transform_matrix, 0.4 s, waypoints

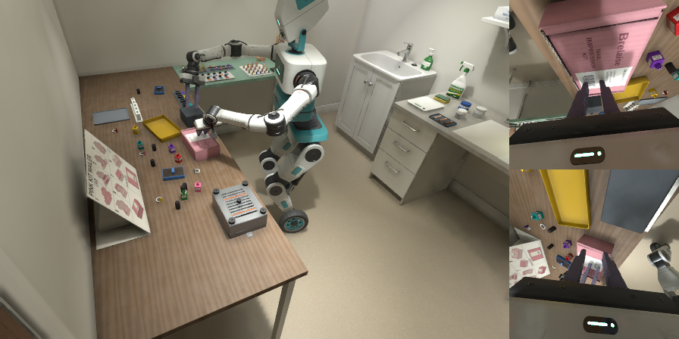R 614 4 161, 9 50 -86, -88 -37 -31, 40. L 565 149 81, 25 -60 -76, 92 39 1, 27. Base. Camera 515 1511 953, -14 -76 -64, -99 14 5
right matrix: 0.471 -0.877 0.093 0.614 -0.784 -0.368 0.500 0.004 -0.404 -0.308 -0.861 0.161; gripper: 0.040
left matrix: -0.292 0.922 0.255 0.565 0.704 0.387 -0.596 0.149 -0.648 0.005 -0.762 0.081; gripper: 0.027
base: 0.000 0.000 0.000

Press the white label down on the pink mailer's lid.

right matrix: 0.473 -0.875 0.105 0.615 -0.788 -0.367 0.494 0.004 -0.393 -0.316 -0.863 0.160; gripper: 0.080
left matrix: -0.290 0.926 0.243 0.557 0.709 0.378 -0.595 0.168 -0.642 0.000 -0.766 0.104; gripper: 0.040
base: 0.001 0.000 0.000
